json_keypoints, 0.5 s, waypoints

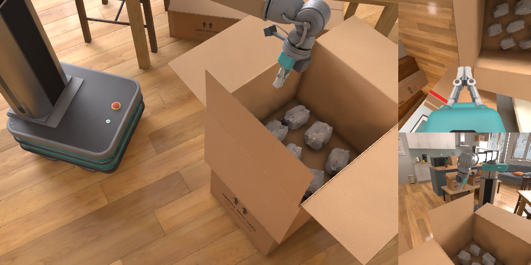R 957 -253 1093, -19 -27 -94, 54 77 -33, 0. Camera 952 -927 1907, -16 49 -86, 96 29 -1
{"arm": {"points": [979.5, -221.2, 1206.2, 951.5, -261.1, 1096.1, 962.3, -245.6, 1089.5]}}

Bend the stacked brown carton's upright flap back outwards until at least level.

{"arm": {"points": [979.4, -221.2, 1078.3, 951.4, -261.3, 968.2, 962.4, -245.5, 961.5]}}
